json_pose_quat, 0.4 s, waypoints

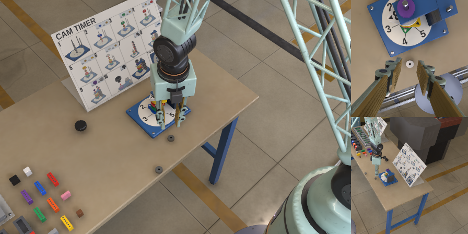R 575 87 897, 1 -1 -100, -51 -86 0, 38. Camera 85 585 1860, 41 -43 -80, -68 -73 5
{"arm": {"position": [0.575, 0.087, 0.897], "rotation": [0.003, 0.965, -0.262, 0.005], "gripper": 0.038}}

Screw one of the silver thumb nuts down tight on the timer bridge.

{"arm": {"position": [0.560, 0.092, 0.862], "rotation": [-0.001, 0.977, -0.211, 0.002]}}
